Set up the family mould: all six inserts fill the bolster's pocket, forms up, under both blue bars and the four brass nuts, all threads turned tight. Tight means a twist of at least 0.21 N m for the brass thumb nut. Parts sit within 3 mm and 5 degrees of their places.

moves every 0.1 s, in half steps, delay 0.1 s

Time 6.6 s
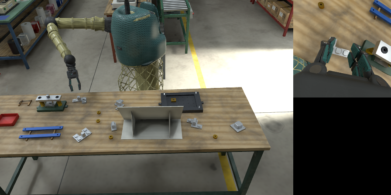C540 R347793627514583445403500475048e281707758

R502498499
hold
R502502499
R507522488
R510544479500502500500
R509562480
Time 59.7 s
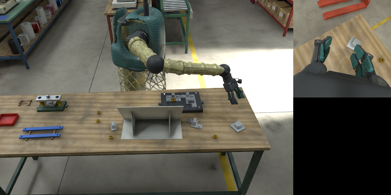C540 R648782563542581459425506434067e509702565

R503562398488530503500
R503566434489522502500
R502556470493514500500
R501532494
R501510502
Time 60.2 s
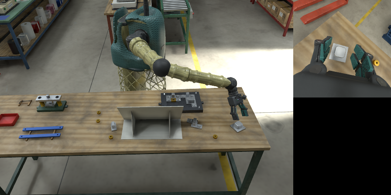C540 R648797540528578445411500455067e518710567

R500500504
hold
hold
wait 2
R502498503
hold
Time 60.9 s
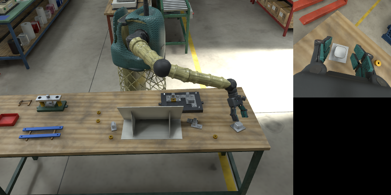C540 R648798540528578444411500455067e519711567

hold
hold
R501516494
R503534486
R504544488500498500500
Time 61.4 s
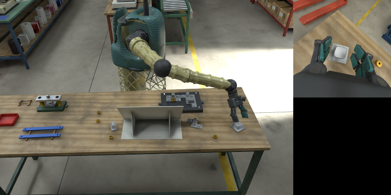C540 R648800539528578444411500455067e519712567

R503540493
R499534498
R498524501
R499514503
hold
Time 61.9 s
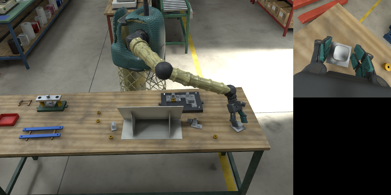C540 R649810538529578444411500454067e521716567

hold
R500498500500500500460
R500498500500500500460
R501500502500500500460
R499500503500500500460
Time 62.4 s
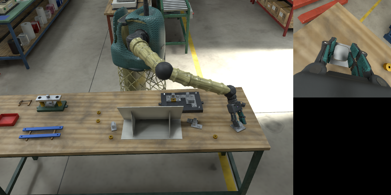C540 R649810538529578444411500454045e521717568

R499500503500500500490
R498500501500500500490
R500500500500500500490
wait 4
R501474502
R498446501501496502500
R487408506505482508500
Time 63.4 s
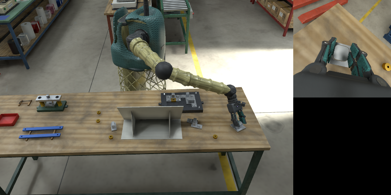C540 R649807538529578445411500454044e521716567

R468390513508464516500e435448480
R442396521503442519500
R420418528496424519500
R406440532480418520500
R402456537466422522500
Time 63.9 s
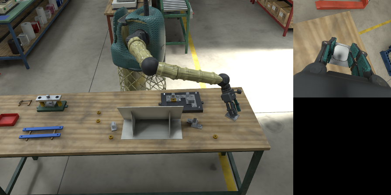C540 R632782543541583461451484415044e492702560

R401470545461426528500
R397478550460428533500
R391484552460428538500e403488498
R387488554462430541500e405498500
R385494558469432541500e405498504
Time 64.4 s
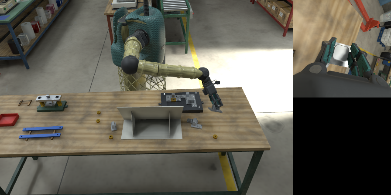C540 R607777554543581460514450415044e470698559

R387498561479434542500e406504506
R388500563497434543500
R393504562513436542500
R394508564531438540500
R395510566546440537500
